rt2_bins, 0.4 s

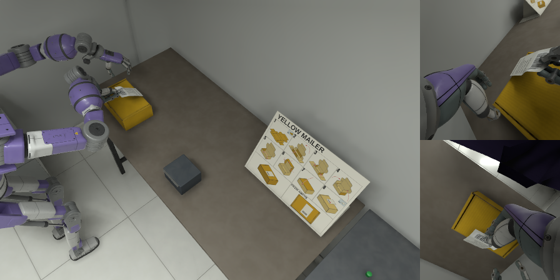R 566 0 944, 92 -5 -39, -39 2 -92, 0, tips 15 39 124, 21 49 125, 4 51 125, -13 47 122. L 648 118 936, 7 -4 -100, -87 49 -9, 61, tips 15 -9 124, 21 -85 125, 4 -85 125, -13 -86 121. Base. Camera 214 -1078 2026, 38 45 -81, 76 -65 0

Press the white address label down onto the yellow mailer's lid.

0 117 132 108 128 141 122 255 128 128 128 128 128 128 128 128 128 128 128 128 142 73 126 130 131 130 94 128 128 128 128 128 128 128 128 128 128 128 128 128 128 128
